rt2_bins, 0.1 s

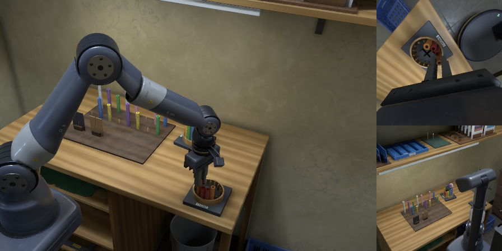R 369 -398 97, 0 0 -100, -93 37 0, 13. Base. Camera -399 -630 831, 78 29 -55, 38 -93 5

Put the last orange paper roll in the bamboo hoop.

0 128 128 126 128 128 128 229 128 128 128
